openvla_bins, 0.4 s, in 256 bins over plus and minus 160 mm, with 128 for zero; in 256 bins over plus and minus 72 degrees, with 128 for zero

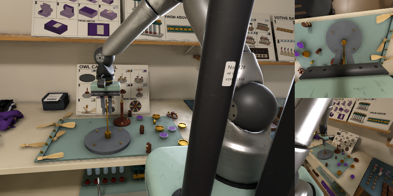R -169 52 777, -4 93 37, -99 2 -14, 14. Camera 1295, 4 -93 -36

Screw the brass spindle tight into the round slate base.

128 128 128 129 115 123 33
